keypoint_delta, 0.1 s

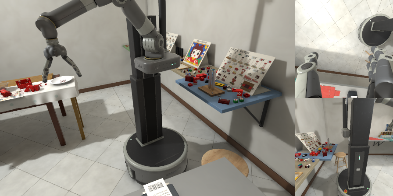R -510 329 1003, 0 100 0, 88 0 48, 152, tips 0 -92 176, 30 90 178, 0 90 178, -30 90 178. Base. Camera 1427, -3 45 89, 100 7 0

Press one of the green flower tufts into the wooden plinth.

R500500500 B551500494
